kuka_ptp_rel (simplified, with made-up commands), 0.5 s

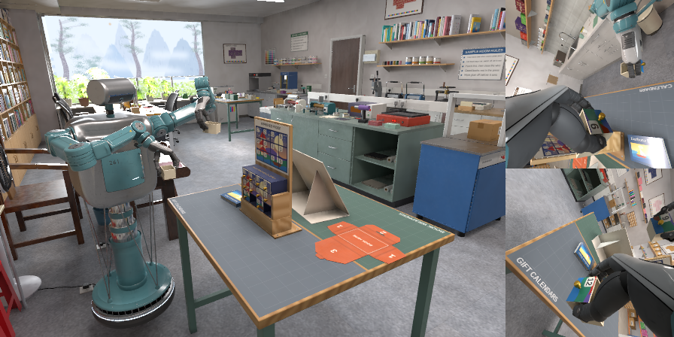R joints 95 6 -80 118 52 -84 32, 395 96 193, 38 -13 -92, 33 94 0, 48, tips 15 14 125, 21 77 126, 4 78 125. L joints 149 71 -104 111 111 -74 -22, 450 298 374, 29 18 -94, -52 86 0, 48, tips 15 -15 124, 21 -77 125, 5 -78 125. Torso joints 282. Base. Camera 1661 -589 628, -68 67 -30, 70 71 -3

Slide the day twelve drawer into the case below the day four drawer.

R: PTP_REL {A1 -0.13, A2 0.54, A3 0.08, A4 0.27, A5 0.03, A6 0.23, A7 -0.17}
R: GRIP(33.3)
L: PTP_REL {A1 -0.10, A2 -0.57, A3 -0.05, A4 -0.11, A5 -0.08, A6 0.19, A7 0.33}
L: GRIP(33.4)
L: SET_thumb({thumb_x 1.4, thumb_y 0.1, thumb_z 0.0})
L: SET_index({index_x 0.1, index_y -1.0, index_z -0.1})
SET_base({forward 12.8, left -16.1, turn_left 2.83})
